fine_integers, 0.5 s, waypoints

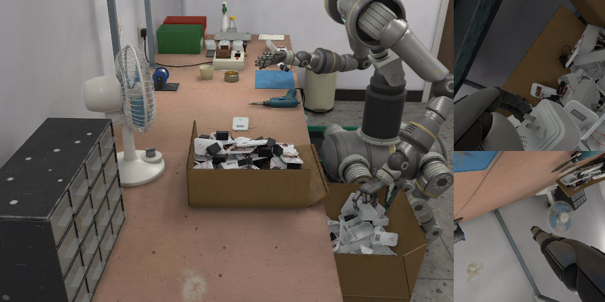R 548 -189 903, 86 -36 36, 42 90 -13, 25, tips 47 87 62, 23 122 80, 4 129 86, -15 122 82, -33 103 72. L 227 451 520, 10 28 -95, -98 -11 -14, 51, tips 9 -5 104, 20 -69 105, 6 -69 105, -8 -36 47, -18 -35 43. Camera 791 1845 1533, -4 -88 -48, -100 5 -1
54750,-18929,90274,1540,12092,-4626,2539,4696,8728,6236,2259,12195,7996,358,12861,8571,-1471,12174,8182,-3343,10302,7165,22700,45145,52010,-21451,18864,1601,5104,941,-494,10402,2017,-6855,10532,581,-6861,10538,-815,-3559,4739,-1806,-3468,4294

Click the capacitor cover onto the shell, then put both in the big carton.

54748,-18921,90183,1466,12080,-4682,2442,4658,8781,6261,2266,12215,7999,360,12821,8613,-1464,12178,8177,-3341,10314,7152,20587,47491,48266,-23796,17219,1220,3588,1025,-2181,10307,1979,-6159,10423,513,-5996,10399,-844,-3586,4771,-1823,-3476,4308
